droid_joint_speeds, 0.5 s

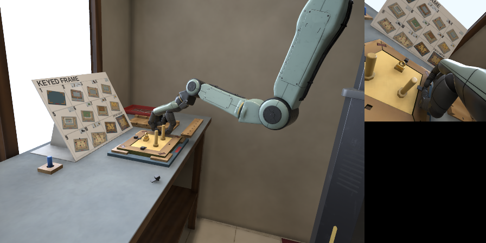R joints -19 7 94 18 -61 -24, 588 268 20, 8 7 -99, 76 64 11, 2, tips 22 39 129, 25 67 131, 8 54 76, -14 51 67. Torso joints 703. Base. Camera -340 678 374, 84 -47 -28, -47 -88 7

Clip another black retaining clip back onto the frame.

[0.00, 0.00, -0.01, 0.00, 0.01, 0.00, 1.00, 0.000, 0.000, 0.000, 0.000, 0.000, 0.000, 0.000, 0.000, 0.000, 0.000, 0.000, 0.000, 0.000, 0.000, 0.000, 0.000]
